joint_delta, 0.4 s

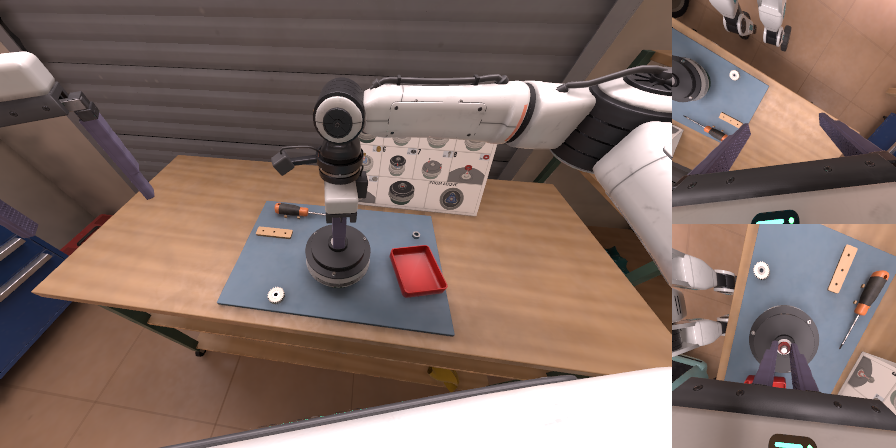R joints 96 23 -93 99 95 -88 -9, 436 -58 132, 0 0 -100, 100 -10 0, 22. L joints 116 58 -90 102 109 -108 -109, 420 300 289, 0 0 -100, -40 92 0, 128. Torso joints 384. Base. Head -8 49. Camera 147 -11 509, 65 -9 -75, -14 -99 0

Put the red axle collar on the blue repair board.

R530583534623535467544497 B500500500
